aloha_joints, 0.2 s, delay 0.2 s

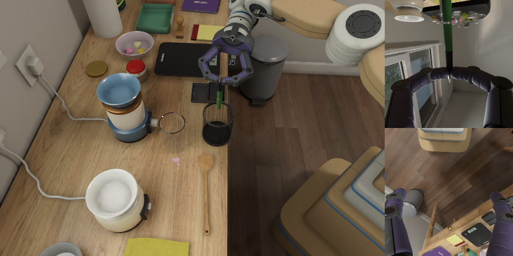R joints 158 -19 -126 52 64 104 -152, 280 48 307, 0 0 -100, 0 100 0, 126, tips 0 -74 146, 0 74 147. L joints 112 -17 116 36 47 109 -129, 462 447 235, -49 85 -19, -87 -50 0, 2, tips 0 11 129, 0 -8 130. Torso joints 298. Camera 194 740 639, 44 -36 -82, -65 -76 -1
[1.961, -0.289, 2.017, 0.635, 0.816, 1.910, -2.253, 0.01, 0.000, 0.011, 0.129, 0.000, -0.008, 0.130, 2.752, -0.324, -2.202, 0.907, 1.121, 1.822, -2.645, 1.00, 0.000, -0.074, 0.146, 0.000, 0.074, 0.147, 0.298]

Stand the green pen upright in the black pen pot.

[1.923, -0.290, 2.031, 0.654, 0.801, 1.869, -2.217, 0.00, 0.000, 0.003, 0.125, 0.000, 0.005, 0.123, 2.752, -0.324, -2.202, 0.907, 1.121, 1.822, -2.645, 1.00, 0.000, -0.074, 0.146, 0.000, 0.074, 0.147, 0.298]
